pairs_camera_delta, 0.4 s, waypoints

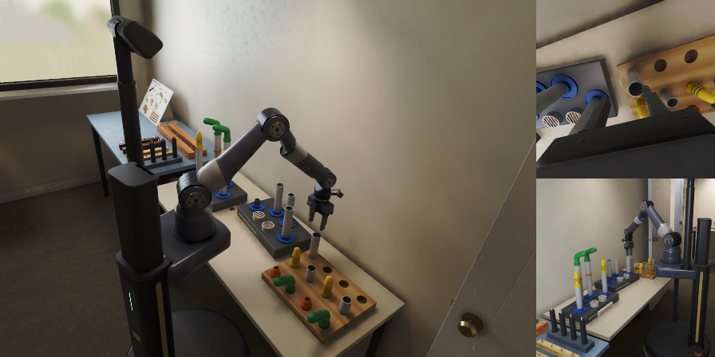R 209 192 1485, -9 87 49, 59 44 -67, 59. Base. Camera 1085, 8 -87 -49

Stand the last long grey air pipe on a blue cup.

position x=+1 y=+30 z=-9 rotation rx=+0.0 ry=-0.5 rz=-0.2 | base forward=+0 left=+0 turn_left=+0.0
